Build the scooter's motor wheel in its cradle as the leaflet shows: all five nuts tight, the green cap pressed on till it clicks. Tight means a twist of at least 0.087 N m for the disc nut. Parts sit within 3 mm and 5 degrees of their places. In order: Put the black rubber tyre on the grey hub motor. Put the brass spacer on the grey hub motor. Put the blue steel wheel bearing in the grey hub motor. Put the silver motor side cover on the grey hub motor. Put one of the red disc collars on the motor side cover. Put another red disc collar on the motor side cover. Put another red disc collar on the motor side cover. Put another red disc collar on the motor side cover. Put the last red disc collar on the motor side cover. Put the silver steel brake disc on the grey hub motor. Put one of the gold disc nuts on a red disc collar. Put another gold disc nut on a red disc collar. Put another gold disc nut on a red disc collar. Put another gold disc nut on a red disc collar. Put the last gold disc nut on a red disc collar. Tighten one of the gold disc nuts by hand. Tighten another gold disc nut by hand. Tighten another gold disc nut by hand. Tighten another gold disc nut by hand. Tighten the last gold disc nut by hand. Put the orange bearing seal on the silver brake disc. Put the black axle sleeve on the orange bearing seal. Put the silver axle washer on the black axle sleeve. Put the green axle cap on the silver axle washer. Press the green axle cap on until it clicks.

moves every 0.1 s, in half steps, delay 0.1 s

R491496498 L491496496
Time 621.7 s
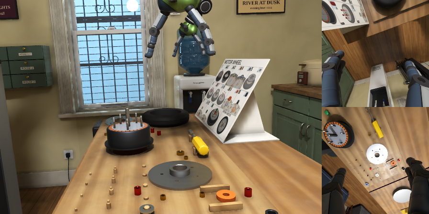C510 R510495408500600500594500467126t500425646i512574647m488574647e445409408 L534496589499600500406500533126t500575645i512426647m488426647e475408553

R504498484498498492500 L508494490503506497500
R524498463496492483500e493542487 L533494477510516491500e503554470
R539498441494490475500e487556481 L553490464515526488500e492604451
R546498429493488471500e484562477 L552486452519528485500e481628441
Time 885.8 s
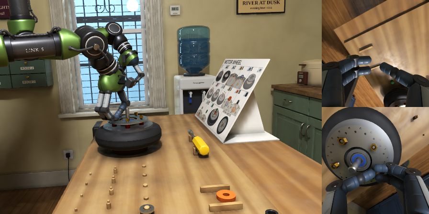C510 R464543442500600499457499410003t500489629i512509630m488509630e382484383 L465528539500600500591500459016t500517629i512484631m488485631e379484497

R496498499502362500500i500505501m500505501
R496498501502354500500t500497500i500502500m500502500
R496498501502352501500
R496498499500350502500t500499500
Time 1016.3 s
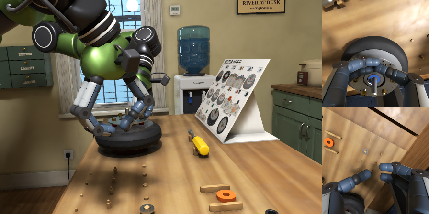C510 R481528353500600500419500441016t500483630i512516631m488516631e391484384 L485543443500600500470500405000t500507626i512499627m488488631e408479486

L497496503t500504500i500496500m500495500
Lt500507502i500490502m500498500
Lt500508503i500490503m500500499
Lt500505502i500492503
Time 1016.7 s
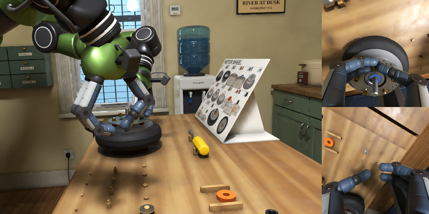C510 R481528354500600500419500441016t500483630i512516631m488516631e391484384 L485543443500600500470500405008t500513627i512492628m488483631e408479486

L498498500t500502501i500495502
Lt500500501m500501500
hold
L496498501500490500500
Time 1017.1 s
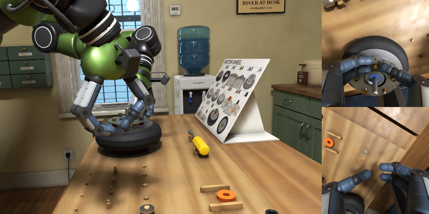C510 R481528354500600500419500441016t500483630i512516631m488516631e391484384 L485543443500600500470500405014t500516629i512486630m488485631e408479486

L497498503500470500500
L499500502500450500500
L499498504500438500500
L497500503500446500500
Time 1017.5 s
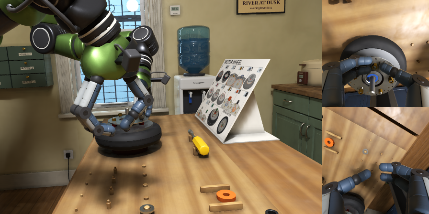C510 R481528354500600500419500441016t500483630i512516631m488516631e391484384 L485543443500600500491500400014t500516630i512485630m488485631e404480487

L497498503500464500500
hold
hold
hold
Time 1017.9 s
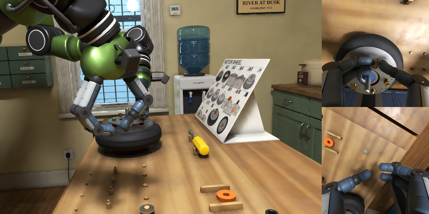C510 R481528354500600500419500441016t500483630i512516631m488516631e391484384 L484543444499600500507500400014t500516630i512485630m488485631e402481488

hold
Lt500496500i500504501m500504500
Lt500495500m500505500
Lt500495500i500505500m500505500
Lt500495500i500506500m500505500
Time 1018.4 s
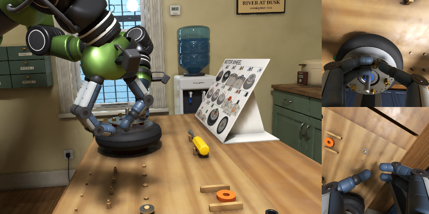C510 R481528354500600500419500441016t500483630i512516631m488516631e391484384 L484543444500600500507500400007t500512630i512488631m488488631e401481488

Lt500495500i500505500m500505500
Lt500500499i500505500m500500499
Lt500494495i500504497m500506496
Lt500488491i500507494m500511493
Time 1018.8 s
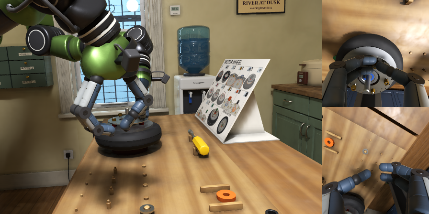C510 R481528354500600500419500441016t500483630i512516631m488516631e391484384 L484543444500600500507500400001t500510630i512494631m488489631e401481488

Lt500484488i500510492m500515491
Lt500487491m500516490
Lt500487491i500506496
Li500505497m500517490
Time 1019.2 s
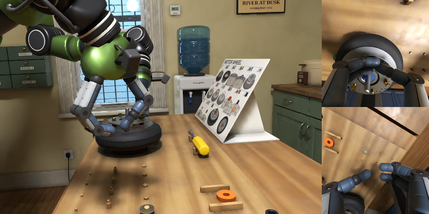C510 R481528353500600500419500441016t500483630i512516631m488516631e391484384 L484543443500600500507500400000t500507627i512500627m488489631e402481488

hold
Lm500517489
hold
L497502503
L497504503
L497508503
L497512503
L497512503500514500500
L498512500500536500500t500487493m500518489
L498512500500558500500
L496512501500572500500
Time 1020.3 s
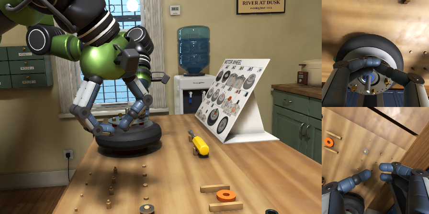C510 R481528353500600500419500441016t500483630i512516631m488516631e391484383 L485543443500600501496501400000t500507627i512500626m488488631e404480487

L496512501500578500500
L496512501500578500500
L496510501500580502500m500519488
L496510501500580502500
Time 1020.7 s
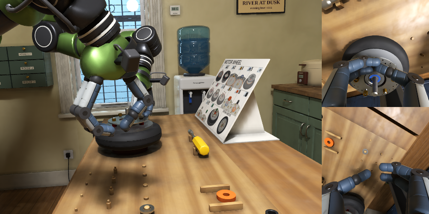C510 R481528353500600500419500441016t500483630i512516631m488516631e391484383 L484543443501600501456501410000t500507627i512500627m488488631e411477485

L496510501499566502500
L497510503498542500500
L497510503
L497510503500508500500t500488494
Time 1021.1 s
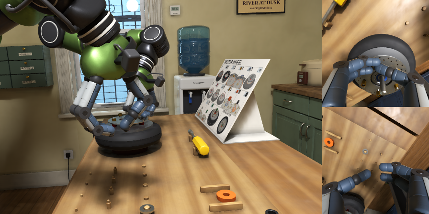C510 R481528353500600500419500441016t500483630i512516631m488516631e391484383 L484543442500600500429500429000t500507627i512500627m488488631e416475483

hold
hold
L497508503t500491496i500504498m500515491
L497504503t500497498i500501499m500506497
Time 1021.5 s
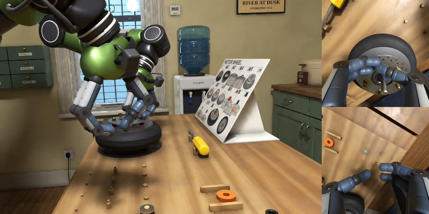C510 R481528354500600500419500441016t500483630i512516631m488516631e391484383 L484543442500600501428501430000t500507627i512500627m488488631e416475483

L497502503t500501500i500499500m500499500
L497500503t500502500i500498500m500498500
L497498503t500504500i500497500m500496500
L497496503t500505501i500496500m500495500
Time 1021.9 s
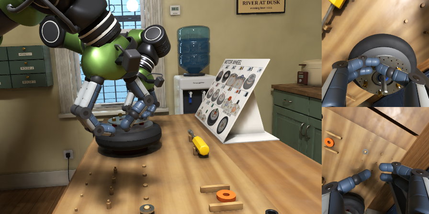C510 R481528353500600500419500441016t500483630i512516631m488516631e391484384 L484543442500600501428500431000t500509627i512498627m488486631e416475483

Lt500507502i500490502m500497500
Li500490503m500500499
Li500491502
Lt500501501i500495502
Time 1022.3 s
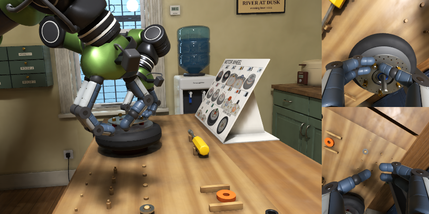C510 R481528354500600500419500441016t500483630i512516631m488516631e391484384 L484543443500600501428500431013t500516629i512487630m488484631e416475483

hold
hold
L499498502500468500500
L499498504500436500500
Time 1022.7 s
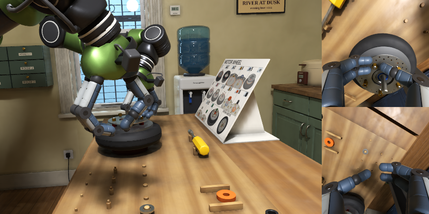C510 R481528353500600500419500441016t500483630i512516631m488516631e391484384 L484543443500600501430500429014t500516629i512486631m488485630e415475483

L500498506500412498500
L500498506500402498500
L497498505500400498500
L497500505498398499500
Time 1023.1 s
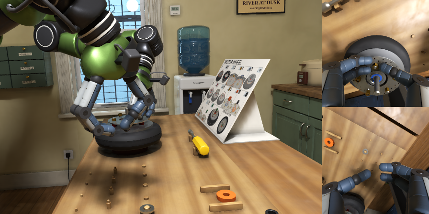C510 R481528354500600500419500441016t500483630i512516631m488516631e391484384 L484543443500600501475501403014t500516629i512486631m488485630e407479486

L497500505498398499500
L497500505500398498500
L497498505500400498500
L495498503500404498500
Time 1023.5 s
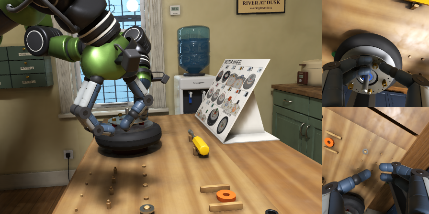C510 R481528354500600500419500441016t500483630i512516631m488516631e391484384 L484543444499600501531501405013t500516629i512486631m488485630e398482489

L497498503500432498500
L499498502500462498500
hold
hold
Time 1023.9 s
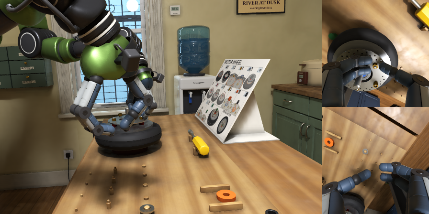C510 R481528354500600500419500441016t500483630i512516631m488516631e391484384 L484543444500600501558501419013t500516629i512486631m488485630e394483490

hold
hold
hold
Lt500495500i500505500m500505500
hold
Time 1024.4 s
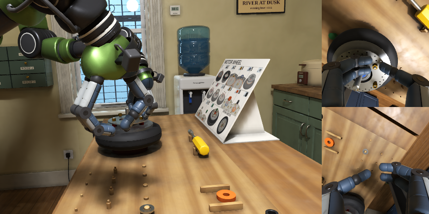C510 R481528354500600500419500441016t500483630i512516631m488516631e391484384 L484543444500600501558501419011t500515629i512487631m488486630e394483490

Lt500495500i500505500m500505500
Lt500495500i500505500m500505500
Lt500501500i500505500m500505500
Lt500499500i500500499m500501500
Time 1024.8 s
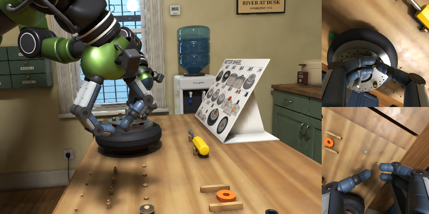C510 R481528354500600500419500441016t500483630i512516631m488516631e391484384 L484543444500600501558501419002t500511630i512493631m488490631e394483490

Lt500493495i500503497m500505496
L498500500t500486490i500507494m500509493
Li500507496m500510494
Lt500490494i500505497m500512493
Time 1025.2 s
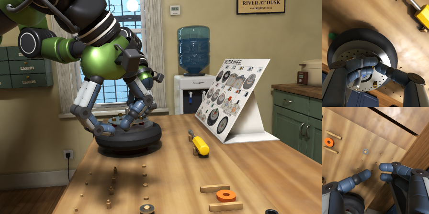C510 R481528354500600500419500441016t500483630i512516631m488516631e391484384 L485543444500600501558501419000t500507627i512498627m488489631e394483490

Li500504499
Lt500490494m500513493
Lt500489493i500504498m500514492
Li500504497m500515491
Lt500488493
Lt500488492i500505497m500516490
Lt500487492
L496504501
L496506501t500486491i500506496m500517489
L497510503
L497514503500504500500
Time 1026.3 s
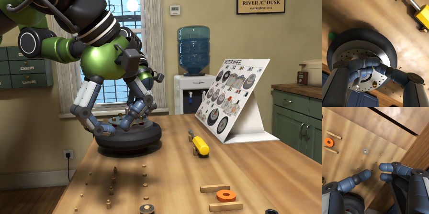C510 R481528354500600500419500441016t500483630i512516631m488516631e391484384 L485543444500600501558500419000t500507628i512500627m488489631e394483490

L496514501500524500500
L496514501500548500500m500519488
L496514501500566500500
L496512501500574502500
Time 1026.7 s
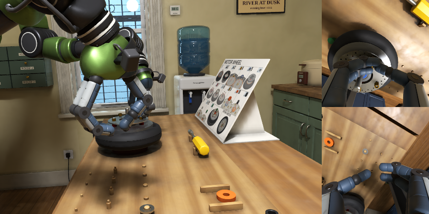C510 R481528354500600500419500441016t500483630i512516631m488516631e391484383 L485543444500600500541500409000t500507627i512500627m488488631e396482489

L496512501500578502500
L496512501500580502500t500487493m500518489
L496512501500580500500
L496510501500576500500
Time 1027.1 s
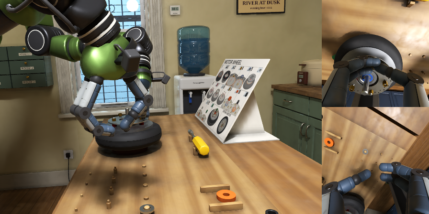C510 R481528353500600500419500441016t500483630i512516631m488516631e391484383 L485543443500600501500501400000t500507627i512500627m488487631e403480488

L494510501498556500500m500520487
hold
hold
hold
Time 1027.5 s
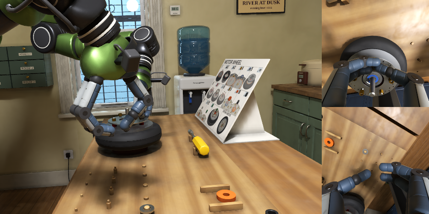C510 R481528353500600500419500441016t500483630i512516631m488516631e391484383 L485543443500600500477500403000t500507627i512500627m488488631e407479487

hold
L495508505t500491495i500504497m500515491
L495504505t500497498i500501499m500506497
L497502505t500501500i500499500m500499500
L495500503t500502500i500498500m500498500
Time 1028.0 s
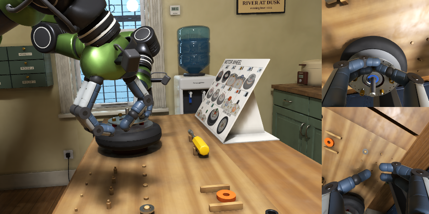C510 R481528353500600500419500441016t500483630i512516631m488516631e391484384 L485543443500600500476500403000t500507627i512500627m488488631e407479487

L495498503t500503500i500497500m500496500
L495496503t500505500i500496500m500495500
Lt500507502i500489502m500497500
Lt500508502i500489503m500500499
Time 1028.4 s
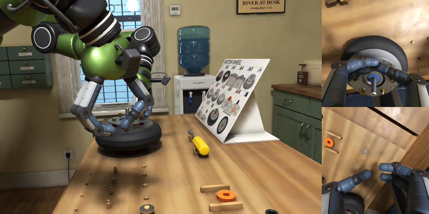C510 R481528354500600500419500441016t500483630i512516631m488516631e391484384 L484543443500600500476500403004t500511627i512496627m488484631e407479487

Lt500504502m500501500
Lt500501501
Li500498501m500501500
hold
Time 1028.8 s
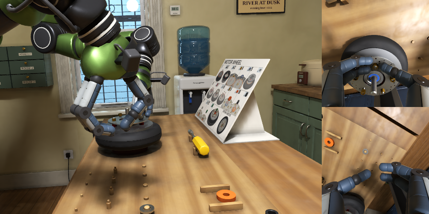C510 R481528354500600500419500441016t500483630i512516631m488516631e391484384 L485543443500600500476500403014t500516629i512486630m488484631e407479487

L498498500500482500500i500499501
L499498502502452500500
L497500505502422500500
L495500505500404500500
L497498505500414498500
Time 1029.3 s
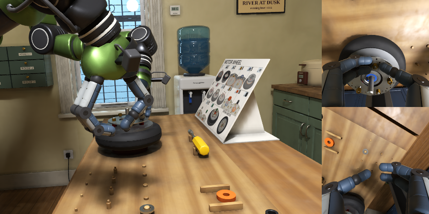C510 R481528354500600500419500441016t500483630i512516631m488516631e391484384 L485543444499600501503501400014t500516629i512486631m488485631e401481488

L499498502498444499500
hold
L500498500500492498500
L498500500
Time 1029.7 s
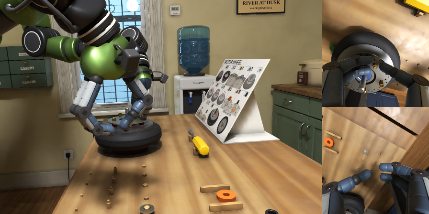C510 R481528354500600500419500441016t500483630i512516631m488516631e391484384 L485543444499600500534500406014t500516629i512486631m488485631e397482489

hold
hold
hold
Lt500496500i500504500m500504500
Lt500495500i500505500m500505500
